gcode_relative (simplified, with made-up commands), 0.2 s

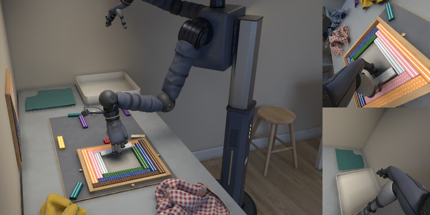R 622 4 430, 0 0 -100, 100 0 0, 96, tips 15 -12 123, 21 106 124, 4 106 125, -13 107 122, -28 104 102. L 258 561 41, 20 -33 -92, 73 -58 37, 21, tips 15 -28 124, 24 -64 125, 7 -64 125, -10 -41 62, -21 -39 56. Base. Camera -517 1609 804, 43 -81 -40, -88 -47 1

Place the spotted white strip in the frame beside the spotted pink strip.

T2 G91 G1 X-0.6 Y0.1 Z-3.5 A3.2 B-2.8 C-0.1 S6.1
